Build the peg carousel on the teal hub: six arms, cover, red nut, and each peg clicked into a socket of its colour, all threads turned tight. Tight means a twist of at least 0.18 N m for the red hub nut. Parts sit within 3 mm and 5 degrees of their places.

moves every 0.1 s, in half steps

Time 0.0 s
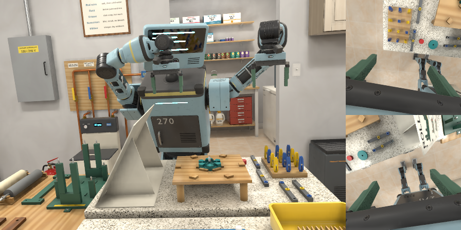C510 R493531560500600501402500519110e423497583 L597529529501600500402501519110e622495599

hold
R501494502e501506493 L500494500
R501480502498500501500e505510482 L501478502498500501500e504486503
R501462502e509502481 L500462504e506472504
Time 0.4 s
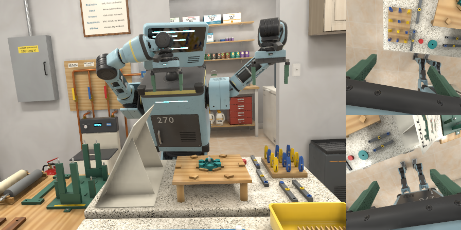C510 R493527560500600500402500519110e424498581 L597525529500600499402500519110e623493599

R502448504497500499500e511490486 L500448504e502458504
R502440504e514480493 L502440504498500501500e497450504
R500448504e513474499 L501446502e498450505
R501456502e509470505 L501456502e499450507
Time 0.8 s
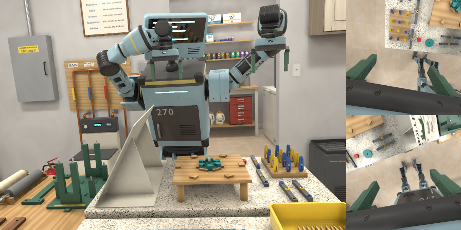C510 R494515561500600499402500519110e426494579 L598513530500600498402500519110e622483600

R500456500498500501500e509468509 L501456502e496448506
R500458500e510468511 L500458500e494450507
R500462500e510472513 L500462500e494452505
R501470497502500499500e511478515 L498470496e492456502
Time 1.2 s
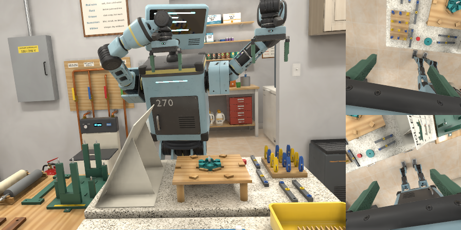C510 R494506561500600498402500519110e428487582 L598504531500600498402500519110e621472601

R499484494504500500500e508484516 L498486492502500499500e492460497
R498502490504500500500 L498504490504500498500e493480490
R498508492 L498508492
hold
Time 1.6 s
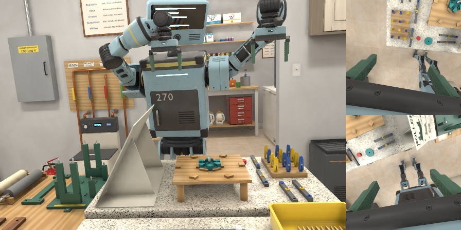C510 R493507559500600501402500519110e429486584 L597505529501600501402501519110e620467600

L501492502
hold
B500500499
B503503491
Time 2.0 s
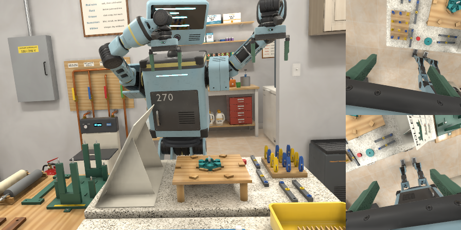C510 R493506560500600500402500519110e429486584 L597504529501600500402501520110e620468600

B507507477
B513512461
B517515447
B520518438
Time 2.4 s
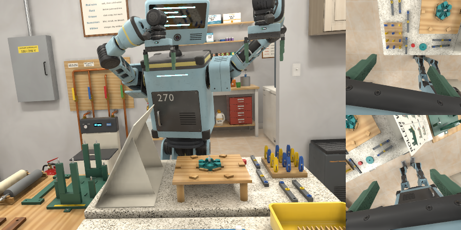C510 R486506555500600500405500532110e426486586 L585504511501600500405501532110e617468582

B522519433
B522519433
B521518437
B518516445
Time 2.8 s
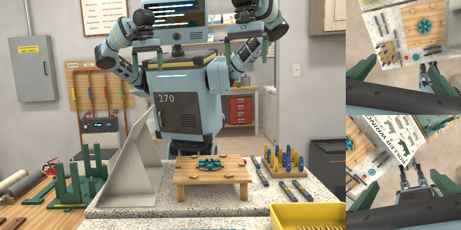C510 R473506549500600500413500550110e421486592 L561504486501600500413501550110e607467550

B514512457
B508508473
B503503489
hold
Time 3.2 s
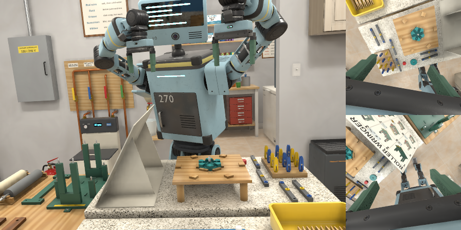C510 R468506548501600500417500556110e419486595 L552504479501600500417501556110e600467536

hold
hold
hold
hold
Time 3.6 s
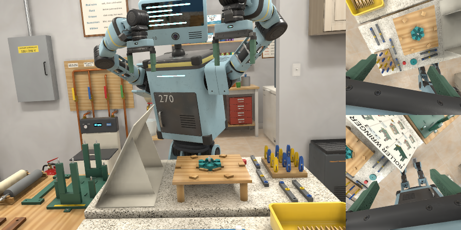C510 R468506548500600500417500556110e419486595 L552504479501600500417501556110e601468537

hold
hold
R494500507 L512524497500496500460
R486500513e483490517 L524552491501492502460
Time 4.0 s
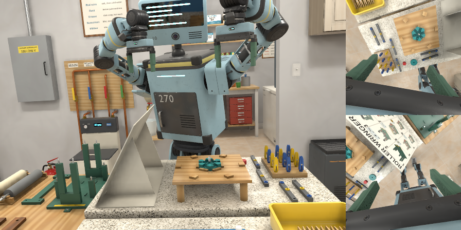C510 R467506549500600500417500556110e418486596 L554508479501600500416501554099e602468536

R475502523e469480532 L542578487501486502460
R463498535e459478544 L552594484498482501460
R451500547e449478555 L557608484500482500460
R441498554e445470572 L557608484500482500469
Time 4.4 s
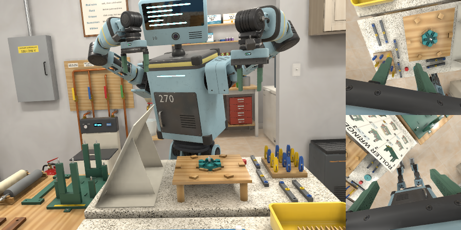C510 R459506557500600500417500556110e409481605 L565529476500600500410500543041e612479536

R433502560e446468583 L557610484500480500500
R430496566e450460601 L558608482500480500500
R429500569e456468600 L559612484500482500500
R430498568e456488594 L559610484499482498500
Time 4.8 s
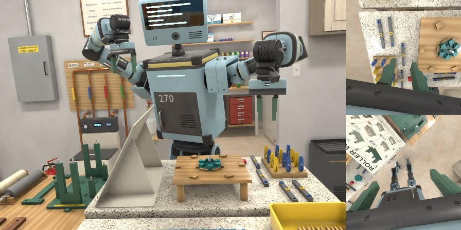C510 R444506572501600500417501556110e398474626 L578553472499600500405499530032e621494535

R434500562e458510575 L558612482499480498500
R438498556e463520562 L557610480500480500500
R448496549e473514555 L558608482500482500500
R459502539503500501500e481508549 L559612485499482498500
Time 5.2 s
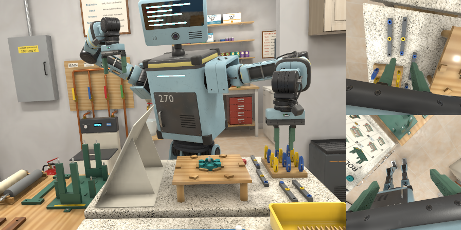C510 R431506584501600500417501556110e390477641 L590578469500600501401500516032e626508535

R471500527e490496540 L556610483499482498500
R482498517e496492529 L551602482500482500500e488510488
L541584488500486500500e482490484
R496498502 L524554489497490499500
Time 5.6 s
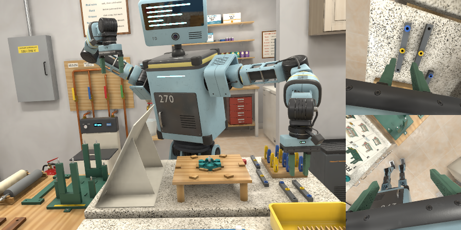C510 R428506587500600500417500555110e389477648 L600597465500600500400500505032e625513533

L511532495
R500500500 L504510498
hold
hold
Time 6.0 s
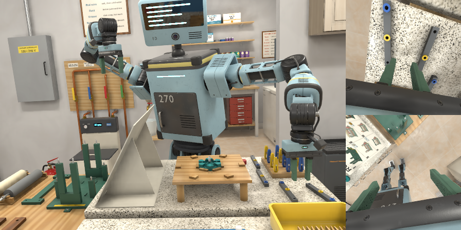C510 R428506587500600500417500556110e389477647 L601600465500600500400500503032e623513532

hold
hold
L487488519e527540525
L470476539501502502500e546598551
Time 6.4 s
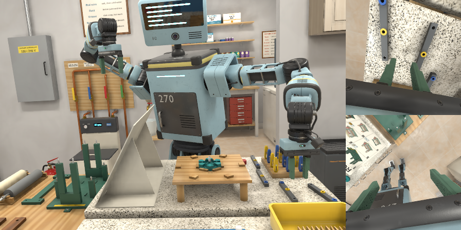C510 R428506587501600501417500556110e389477647 L599598468500600500400500504032e626516534

L457468554e540622556
L454464562
L447456567499500498500
L437452578
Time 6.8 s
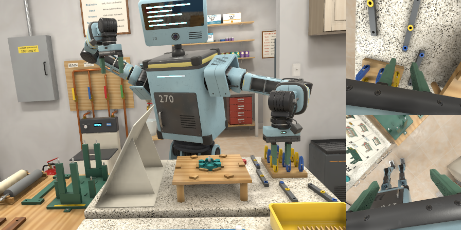C510 R428506587500600501417500556110e389477647 L588590481500600499400500504032e632537544

L436474581502502499500e507520519
L447522567502502499500
L463560544
L483566519
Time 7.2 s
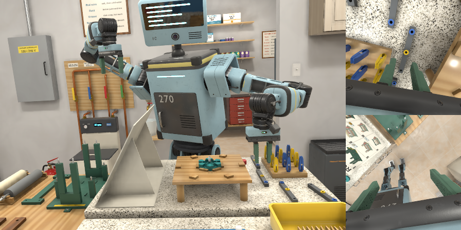C510 R428506587501600501417500556110e389477647 L578596494500600500400500505032e633541548

L495548504
L501524502
L500506500
hold
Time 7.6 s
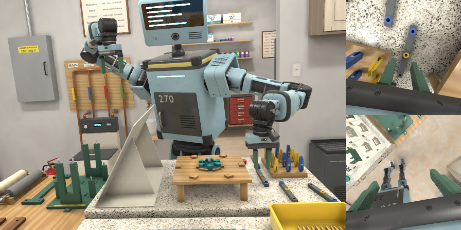C510 R428506587500600500417500556110e389477647 L578600494500600500400500505032e633541548

hold
L497516504500502500500
L494534507500504500500
L495540504
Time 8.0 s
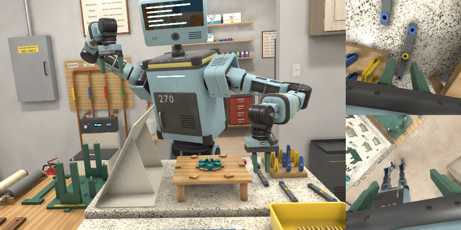C510 R428506587500600501417500556110e389477647 L577605495500600500400500507032e633542548

L498536501500500500468
L500522500
hold
hold
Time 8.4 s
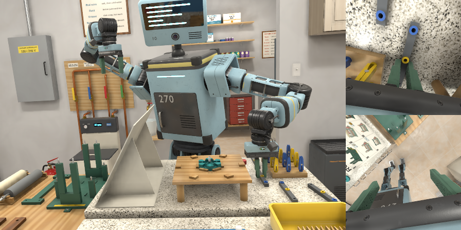C510 R428506587500600501417500556110e389477647 L577609495500600500400500507013e632542547

hold
hold
L499496498
L500474500
L500444500
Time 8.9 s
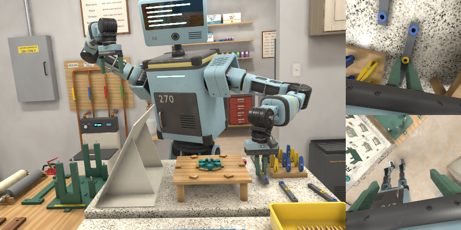C510 R428506587500600501417500556110e389477647 L577605495500600500400500507013e633542547

L498412501
L491392500500506500500
L460398495500536500500
L425416487499564498500
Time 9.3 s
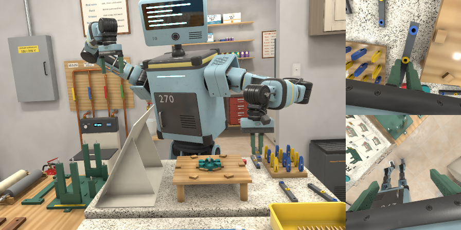C510 R428506587500600500417500556110e389477647 L571584494500600500403500524013e632536544

L411444480497568499500
Re500498500 L409472481496562500500e443354434
Re500498500 L406486483496562500500e425388438
Re500498500 L390488479493570499500e404408437
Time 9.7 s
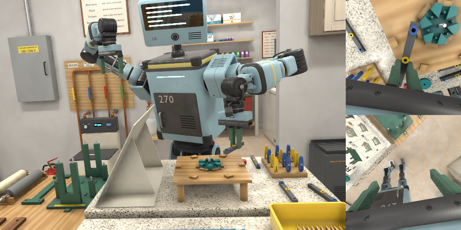C510 R428506587500600501417500556110e389477647 L551577490501600497426503567013e619506529

L377484474491578500500
L372486476492580497500
L372492476492580497500
L376502476491578495500
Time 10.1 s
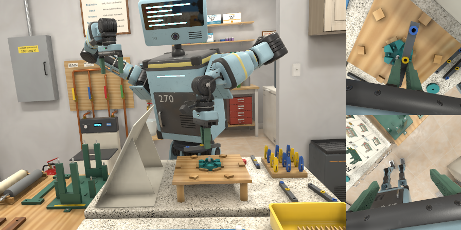C510 R428506587500600501417500556110e389477647 L524575485500600491477509597013e594491517

L396518480493568494500
L432536488496546495500
L468542493497526499500
L491528495
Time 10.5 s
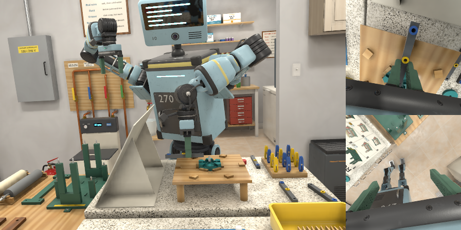C510 R428506587500600501417500556110e389477647 L511582483499599488507512599013e577492512

hold
hold
hold
L503512501
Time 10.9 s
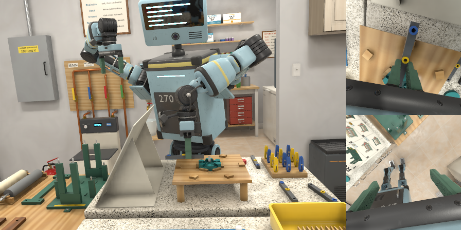C510 R428506587500600500417500556110e389477648 L511582483499599488507512599013e577493512

L504522500502502499500
L504520500
L502510499
hold
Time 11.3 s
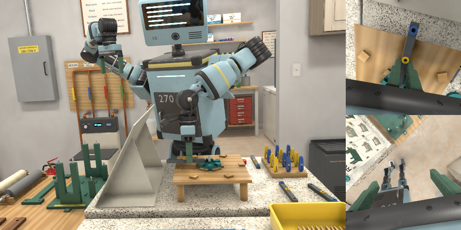C510 R428506587500600501417500556110e389477647 L512586483499599489508511599013e577494511

L501502502
L499504503508500498500
L500506500515500499500
L499506498513500500500
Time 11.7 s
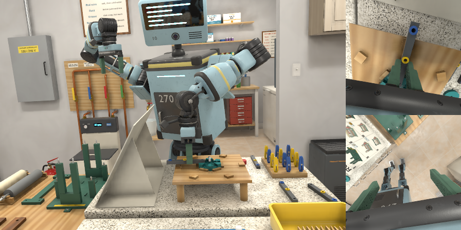C510 R428506587501600501417500556110e389477648 L512587483500600496508504600013e576496511

L500502500504500500500
hold
hold
L500504500504504500500
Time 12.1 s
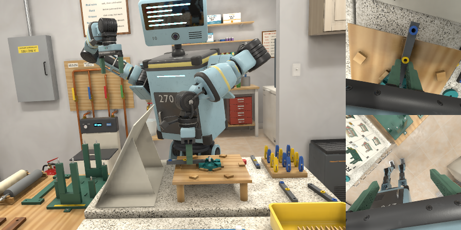C510 R428506587500600500417500556110e389477648 L512587483500600497509503600013e576496510

L500508500508506498500
L500508500506504499500
L500504500502502499515
L500502500
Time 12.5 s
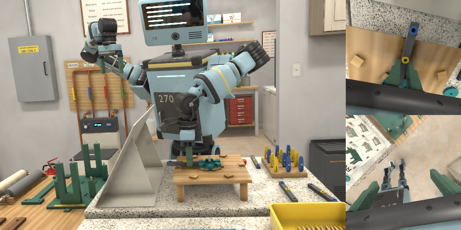C510 R428506587500600501417500556110e389477647 L512588483501600500511500599021e575498510

hold
hold
L501498502
L501480506
L503462516500500500504
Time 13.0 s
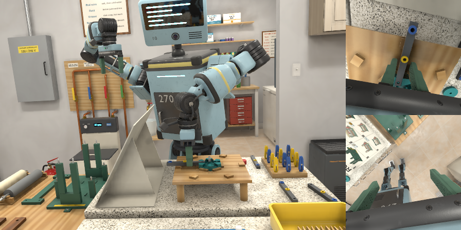C510 R428506587501600501417500556110e389477647 L512587483501600500511500599028e575497510

L508466554
L514482591500498500500e537484513
L515494608500496500500e537486513
L516502614500496500500
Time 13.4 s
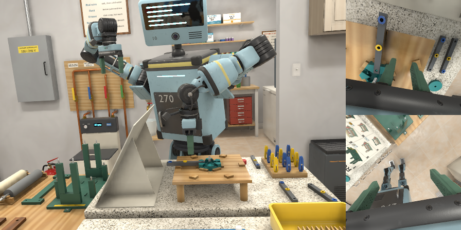C510 R428506587501600500417500556110e389477648 L515582500501600500510500600032e583493513

L516514614
L514528606500498500500
L510556577500498500500
L505580548502498499500
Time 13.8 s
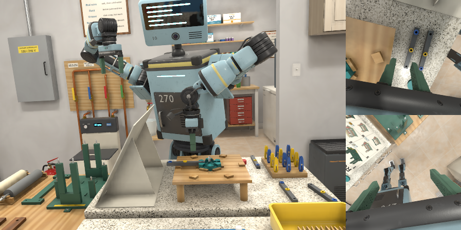C510 R428506587501600500417500556110e389477648 L518589522500600499508501600032e582491513

L502578523e468540480
L501558506
L500530500
hold
